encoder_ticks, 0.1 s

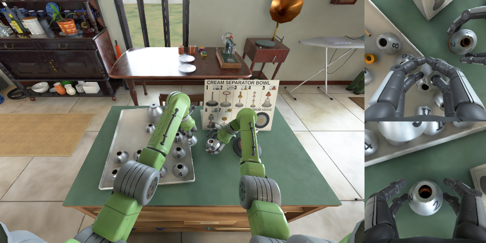R joints 10 9 53 39 73 -123 50, 597 -159 34, 9 49 -87, 98 -20 -1, 77, tips 18 -47 147, 18 46 147, -18 46 147, -18 -46 147. L joints -21 15 68 24 41 -111 107, 620 -33 104, 21 -18 -96, -65 -76 0, 0, tips 18 8 146, 18 -5 146, -18 -10 146, -18 6 146. Torso joints 738. Base. Camera 116 -2 706, 70 0 -72, 0 -100 0
2157,2151,2652,2492,2875,649,2617,77,18,-47,147,18,46,147,-18,46,147,-18,-46,147,1811,2216,2821,2319,2517,787,3265,0,18,8,146,18,-5,146,-18,-10,146,-18,6,146,738,0,0,2048

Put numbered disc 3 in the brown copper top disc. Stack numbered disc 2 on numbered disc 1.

2157,2151,2652,2492,2875,648,2617,73,18,-45,147,18,44,147,-18,47,146,-18,-47,146,1811,2216,2821,2319,2518,786,3265,0,18,5,145,18,-2,145,-18,-8,145,-18,4,145,738,0,0,2048
